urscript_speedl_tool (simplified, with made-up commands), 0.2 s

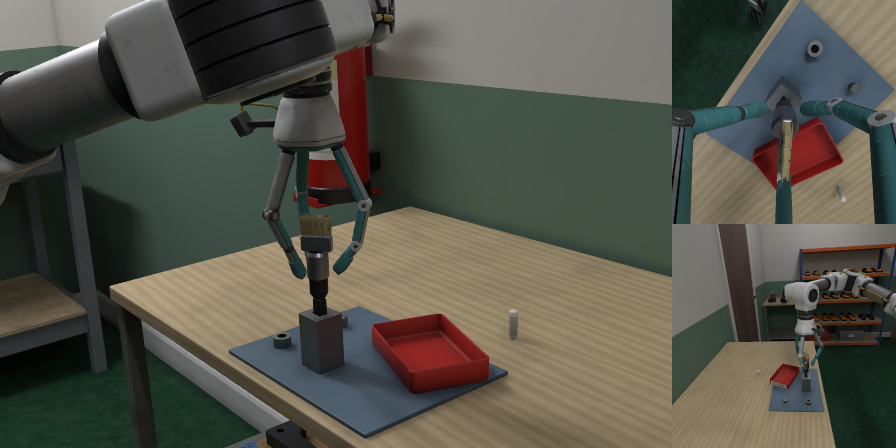R -41 335 974, 0 100 0, 71 0 71, 39, tips 0 -26 199, 22 13 199, -23 13 200. Base. Camera 476, -2 28 96, 100 5 0

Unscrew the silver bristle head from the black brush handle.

speedl(in_tool([0.000, 0.000, 0.000, 0.00, 0.00, 0.33]), a=5)
rq_move(198)
set_thumb([0.000, 0.000, 0.000])
set_index([0.000, 0.000, 0.000])
set_middle([0.000, 0.000, 0.000])
set_base([0.000, 0.000, 0.00])
